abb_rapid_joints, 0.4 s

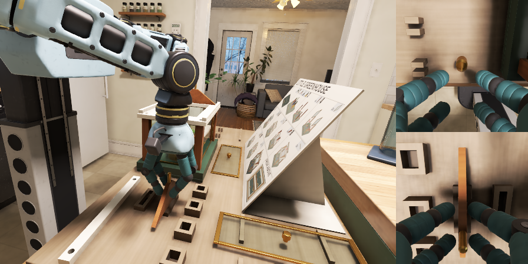R joints 92 53 -111 102 -93 71 49, 467 -243 61, 0 -1 -100, -100 0 0, 12, tips 19 -14 131, 19 13 131, -19 15 131, -19 -14 131. L joints 90 60 -111 133 -105 75 -15, 335 186 73, 0 0 -100, -1 -100 0, 25, tips 19 20 131, 19 -20 131, -19 -20 131, -19 20 131. Torso joints 723. Base. Camera 591 -596 295, -19 93 -30, 97 22 7
T_ROB_R: MoveAbsJ [91.7,53.0,-111.1,101.7,-93.4,70.7,49.2], vmax, fine, tool0;
T_ROB_R: g_MoveTo 11.5;
T_ROB_R: Set_thumb [18.7,-14.3,131.0];
T_ROB_R: Set_index [18.6,13.4,131.5];
T_ROB_R: Set_middle [-18.6,14.8,131.1];
T_ROB_R: Set_ring [-18.6,-14.3,130.9];
T_ROB_L: MoveAbsJ [90.2,60.0,-111.2,133.1,-104.8,74.7,-15.4], vmax, fine, tool0;
T_ROB_L: g_MoveTo 24.5;
T_ROB_L: Set_thumb [18.7,20.4,131.1];
T_ROB_L: Set_index [18.6,-20.4,131.0];
T_ROB_L: Set_middle [-18.6,-20.2,131.1];
T_ROB_L: Set_ring [-18.6,20.3,131.1];
Set_torso [723.0];
Set_base [0.0,0.0,0.0];

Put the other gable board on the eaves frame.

T_ROB_R: MoveAbsJ [91.1,52.9,-111.3,101.5,-94.0,69.9,49.4], vmax, fine, tool0;
T_ROB_R: g_MoveTo 0.0;
T_ROB_R: Set_thumb [18.7,-8.0,131.0];
T_ROB_R: Set_index [18.6,9.8,130.6];
T_ROB_R: Set_middle [-18.6,7.4,131.1];
T_ROB_R: Set_ring [-18.6,-8.2,130.9];
T_ROB_L: MoveAbsJ [90.2,59.9,-111.2,133.0,-104.8,74.7,-15.4], vmax, fine, tool0;
T_ROB_L: g_MoveTo 24.6;
T_ROB_L: Set_thumb [18.7,20.4,130.8];
T_ROB_L: Set_index [18.6,-20.5,130.8];
T_ROB_L: Set_middle [-18.6,-20.4,130.9];
T_ROB_L: Set_ring [-18.6,20.6,130.8];
Set_base [0.1,0.1,0.0];
